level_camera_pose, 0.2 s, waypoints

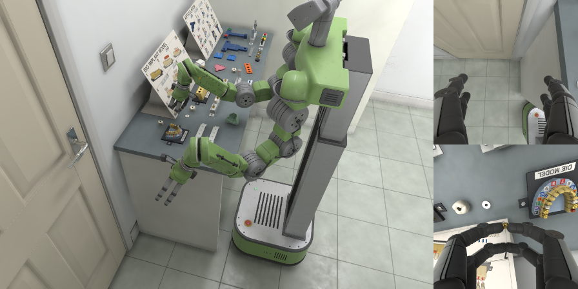R -158 1007 1229, -22 97 12, -45 1 -89, 4, tips 19 -10 130, 18 10 130, -18 6 131, -18 -6 130. L -139 959 728, -44 89 12, 27 0 96, 126, tips 18 74 147, 18 -74 147, -18 -74 147, -18 74 147. Base. Camera 1085, 2 71 70, 100 -3 0
R461752557478597512455501411004t500500500i500500500m500500500r500500500 L465740432456589512527500596126t500500500i500500500m500500500r500500500 B500500500

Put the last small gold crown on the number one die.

R455752546476597509465500406000t500504497i500492495m500492495r500508496
